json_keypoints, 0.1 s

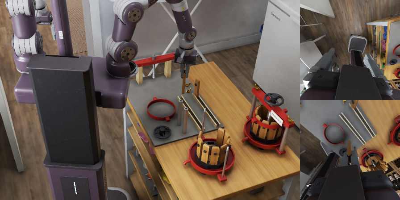R 234 -449 289, 1 -1 -100, -10 -99 1, 11. L 346 226 386, 0 0 -100, 0 -100 0, 94. Base. Camera -1302 -405 1408, 77 6 -64, 8 -100 1
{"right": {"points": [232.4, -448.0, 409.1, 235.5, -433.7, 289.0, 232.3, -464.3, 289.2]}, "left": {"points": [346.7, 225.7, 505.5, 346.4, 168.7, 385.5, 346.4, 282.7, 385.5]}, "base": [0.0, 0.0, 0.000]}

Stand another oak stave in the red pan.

{"right": {"points": [192.0, -457.1, 418.4, 194.8, -448.3, 298.3, 189.4, -467.6, 298.5]}, "left": {"points": [346.6, 225.4, 505.6, 346.4, 168.4, 385.6, 346.4, 282.4, 385.5]}}
